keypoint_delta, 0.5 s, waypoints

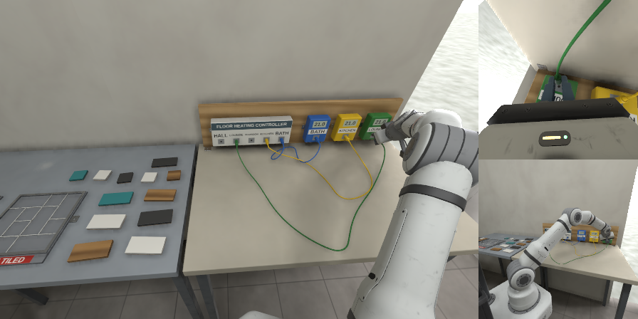R 590 497 721, 21 72 66, -94 33 -6, 13. Base. Head 14 40. Camera 559, 0 64 77, 100 0 0

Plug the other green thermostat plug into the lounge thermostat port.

R498496518489505499513496500 B500500500
